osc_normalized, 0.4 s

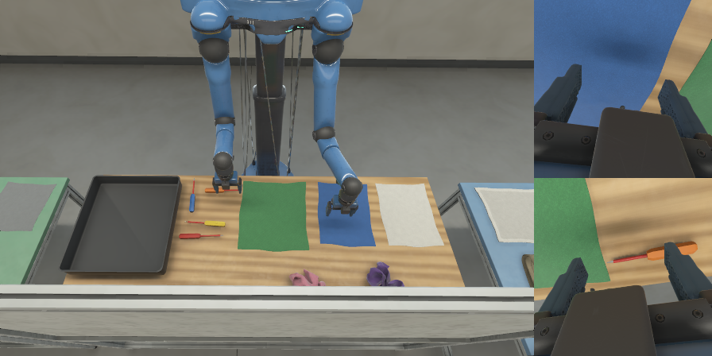R 422 -186 126, 0 0 -100, 0 -100 0, 94. L 523 312 104, 0 0 -100, 0 -100 0, 94. Base. Camera 1092 -19 1278, -54 1 -84, 0 100 1

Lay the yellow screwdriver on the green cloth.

[0.001, 0.001, -0.109, 0.000, 0.000, 0.000, -1.00, 0.001, 0.001, -0.104, 0.000, 0.000, 0.000, -1.00, 0.000, 0.000, 0.000]
